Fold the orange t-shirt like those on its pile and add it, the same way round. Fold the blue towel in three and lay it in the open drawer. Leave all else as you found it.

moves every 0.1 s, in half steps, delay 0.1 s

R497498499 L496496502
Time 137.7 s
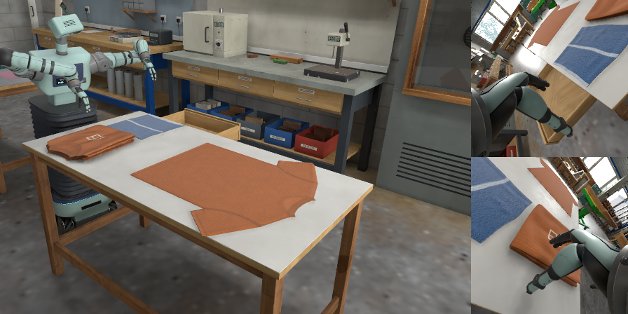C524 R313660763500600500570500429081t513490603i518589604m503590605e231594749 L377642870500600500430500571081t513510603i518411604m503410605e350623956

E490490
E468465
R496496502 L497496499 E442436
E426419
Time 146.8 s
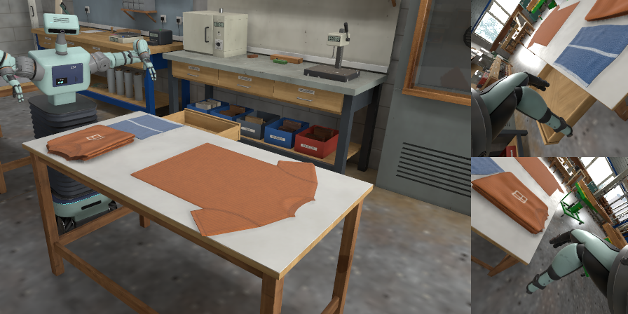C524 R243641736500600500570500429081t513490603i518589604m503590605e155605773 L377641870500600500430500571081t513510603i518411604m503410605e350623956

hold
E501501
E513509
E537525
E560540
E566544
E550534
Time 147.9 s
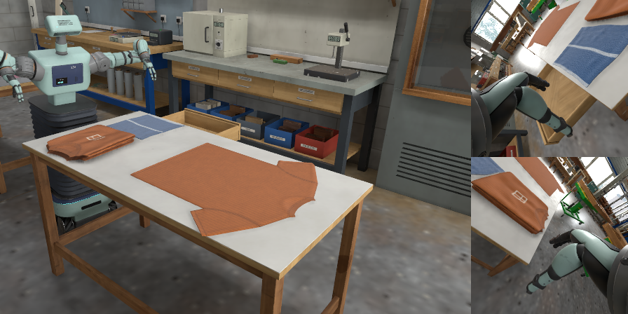C524 R243641736500600500570500429081t513490603i518589604m503590605e155605773 L377641870500600500430500571081t513510603i518411604m503410605e350623956

hold
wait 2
B500503500
B500508500
B500515500
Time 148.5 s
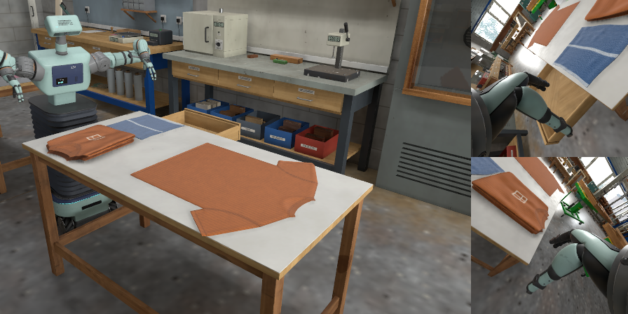C524 R243641737500600500570500429081t513490603i518589604m503590605e155605774 L377641870500600500430500571081t513510603i518411604m503410605e350623956

B500523500
B500530500
B500536500
B500542500
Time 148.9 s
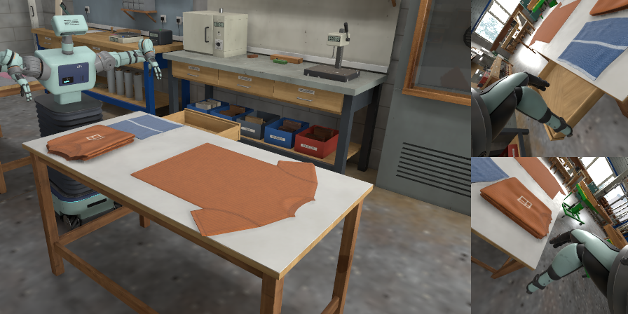C524 R251641745500600500570500429081t513490603i518589604m503590605e162605780 L385641878500600500430500571081t513510603i518411604m503410605e357623963

B500547500
B501553499
B501558499
B500561500
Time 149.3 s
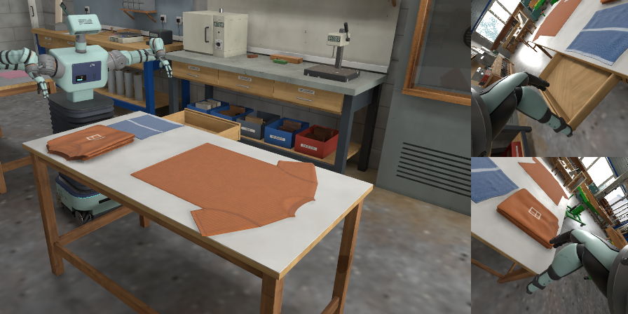C524 R266641760500600500570500429081t513490603i518589604m503590605e177605795 L401641893500600500430500571081t513510603i518411604m503410605e372623977

B500564500
B500568500
B500570500
B500570500
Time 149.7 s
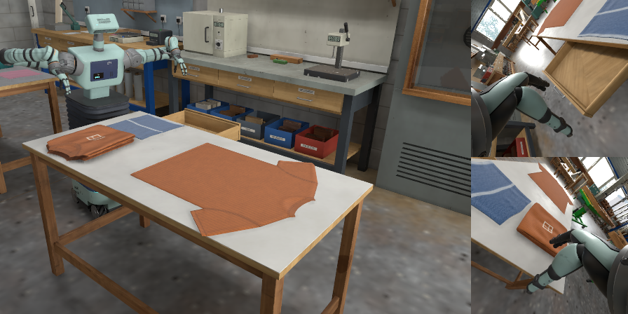C524 R287641780500600500570500429081t513490603i518589604m503590605e197605815 L422641914500600500430500571081t513510603i518411604m503410605e392623997

B500571500
B501571499
B501570499
B500569500
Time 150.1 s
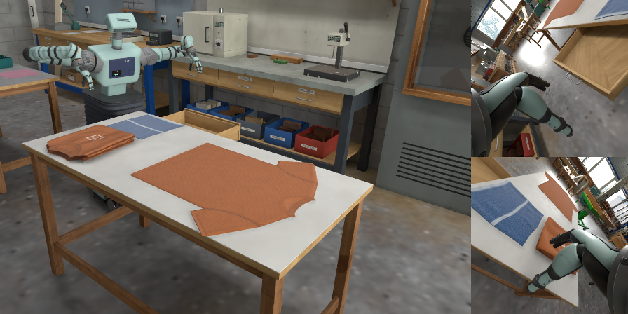C524 R310641802500600500570500429081t513490603i518589604m503590605e219605837 L444641936500600500430500571081t513510603i518411604m503410605e415623999

B500567500
B500563500
B500559500
B500555500
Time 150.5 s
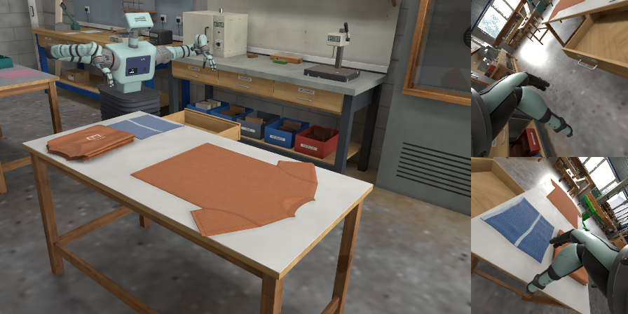C524 R331640823500600500570500429081t513490603i518589604m503590605e240605857 L465642956499600500430500571081t513510603i518411604m503410605e436623999

B500551500
B500545500
B501539499
B501533499
